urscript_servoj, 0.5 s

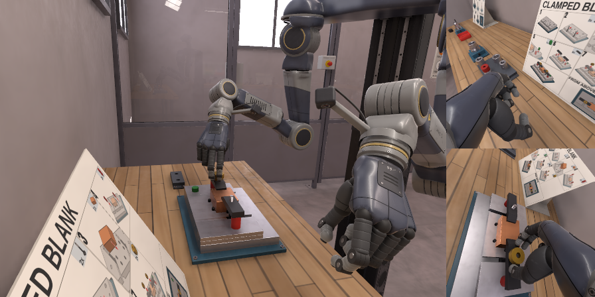R joints 72 0 -54 114 31 -91 -52, 396 -206 931, 1 -1 -100, 77 64 0, 38, tips 15 20 124, 24 73 125, 6 73 125, -10 40 65, -21 39 59. L joints 14 18 -16 101 -8 -77 56, 561 223 986, 30 -30 -91, -70 -71 0, 22, tips 17 -21 106, 17 -72 108, 6 -44 74, -10 -41 66, -21 -39 59. Torso joints 679. Base. Camera 871 383 1212, -62 -74 -27, -77 63 3
servoj([1.2613, 0.0071, -0.9387, 1.9825, 0.5422, -1.5953, -0.9002]) # right
rq_move(153) # right
set_thumb([0.015, 0.020, 0.124]) # right
set_index([0.024, 0.073, 0.125]) # right
set_middle([0.006, 0.073, 0.125]) # right
set_ring([-0.010, 0.040, 0.065]) # right
set_little([-0.021, 0.039, 0.059]) # right
servoj([0.2474, 0.3217, -0.2843, 1.7579, -0.1418, -1.3398, 0.9761]) # left
rq_move(198) # left
set_thumb([0.017, -0.021, 0.106]) # left
set_index([0.017, -0.072, 0.108]) # left
set_middle([0.006, -0.044, 0.074]) # left
set_ring([-0.010, -0.041, 0.066]) # left
set_little([-0.021, -0.039, 0.059]) # left
set_torso([0.679])
set_base([0.000, 0.000, 0.0000])

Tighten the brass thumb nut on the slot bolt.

servoj([1.0427, 0.5855, -1.0752, 1.5640, 1.1973, -1.8281, -1.4818]) # right
set_little([-0.021, 0.039, 0.060]) # right
servoj([0.2477, 0.3201, -0.2844, 1.7602, -0.1425, -1.3402, 0.9758]) # left
rq_move(197) # left
set_index([0.016, -0.072, 0.108]) # left
set_little([-0.021, -0.040, 0.059]) # left
set_base([0.000, 0.000, 0.0002])
